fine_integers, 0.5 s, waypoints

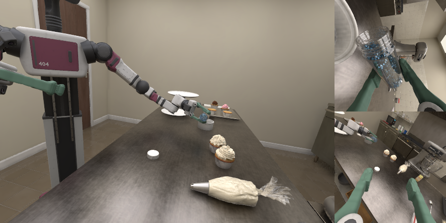R 582 10 245, 20 94 -29, 97 -14 21, 76. L 506 633 95, 97 15 -20, 17 21 96, 37. Camera 1045 44 318, -81 53 -27, 52 85 10
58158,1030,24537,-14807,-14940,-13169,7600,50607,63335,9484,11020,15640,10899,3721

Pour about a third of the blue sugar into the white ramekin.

58133,983,24555,-14803,-14941,-13173,7600,50565,63320,9527,11032,15639,10907,3135
